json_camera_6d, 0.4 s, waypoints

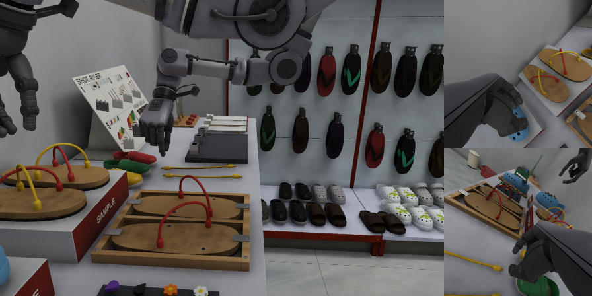R -163 3 885, 0 94 34, -26 33 -91, 11, tips 15 29 124, 22 65 126, 5 44 74, -11 40 66, -27 38 59. L -296 -35 460, 21 95 22, 95 -15 -27, 27, tips 15 -26 124, 22 -68 125, 5 -68 125, -11 -40 66, -27 -37 59. Base. Camera 390, 0 -94 -34
{"right": {"position": [-0.163, 0.003, 0.885], "rotation": [0.965, 0.085, -0.247, -0.261, 0.330, -0.907], "gripper": 0.011, "thumb": [0.015, 0.029, 0.124], "index": [0.022, 0.065, 0.126], "middle": [0.005, 0.044, 0.074], "ring": [-0.011, 0.040, 0.066], "little": [-0.027, 0.038, 0.059]}, "left": {"position": [-0.296, -0.035, 0.460], "rotation": [0.226, -0.263, 0.938, 0.952, -0.145, -0.270], "gripper": 0.027, "thumb": [0.015, -0.026, 0.124], "index": [0.022, -0.068, 0.125], "middle": [0.005, -0.068, 0.125], "ring": [-0.011, -0.040, 0.066], "little": [-0.027, -0.037, 0.059]}, "base": [0.000, 0.000, 0.000]}

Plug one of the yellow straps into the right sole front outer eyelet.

{"right": {"position": [-0.156, 0.061, 0.908], "rotation": [0.967, 0.080, -0.240, -0.253, 0.330, -0.909], "gripper": 0.010, "thumb": [0.015, 0.028, 0.124], "index": [0.022, 0.065, 0.126], "middle": [0.005, 0.044, 0.074], "ring": [-0.011, 0.040, 0.066], "little": [-0.027, 0.038, 0.058]}, "left": {"position": [-0.296, -0.035, 0.460], "rotation": [0.226, -0.263, 0.938, 0.952, -0.145, -0.270], "gripper": 0.026, "thumb": [0.015, -0.026, 0.124], "index": [0.023, -0.068, 0.125], "middle": [0.005, -0.068, 0.125], "ring": [-0.011, -0.040, 0.066], "little": [-0.027, -0.037, 0.059]}, "base": [0.000, 0.000, 0.000]}
